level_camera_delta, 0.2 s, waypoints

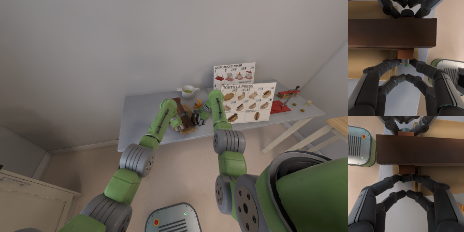R 161 662 540, -34 94 3, -33 -14 93, 25, tips 19 -20 146, 18 21 146, -18 7 142, -18 -8 142. L 38 662 497, 27 95 16, 33 7 -94, 18, tips 18 16 146, 18 -19 146, -18 -6 143, -18 6 143. Base. Camera 730, 0 74 67, 100 0 0

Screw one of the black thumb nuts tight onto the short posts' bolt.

R500500499531500511507t500494500i500505500m500510502r500490502 L500500500500500500485t500487495i502518493m500506496r500493497 B500500500
